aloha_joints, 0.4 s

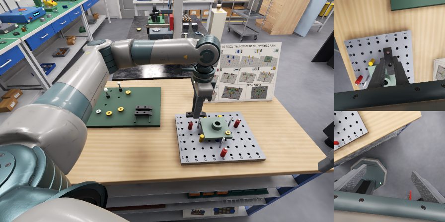R joints 104 55 -84 128 -73 99 -105, 454 -262 223, 0 0 -100, 0 -100 0, 128. L joints 86 38 -81 111 -90 98 17, 560 164 119, -1 0 -100, 83 56 -1, 22. Torso joints 711. Base. Head 31 45. Camera 126 40 569, 60 36 -71, 51 -86 0
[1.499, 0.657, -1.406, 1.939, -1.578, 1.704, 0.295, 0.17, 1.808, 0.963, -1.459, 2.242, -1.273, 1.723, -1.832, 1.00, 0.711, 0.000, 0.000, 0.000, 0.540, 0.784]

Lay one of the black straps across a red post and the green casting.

[1.485, 0.632, -1.412, 1.925, -1.600, 1.689, 0.304, 0.00, 1.808, 0.964, -1.459, 2.243, -1.273, 1.722, -1.832, 1.00, 0.711, 0.000, 0.000, 0.000, 0.539, 0.784]
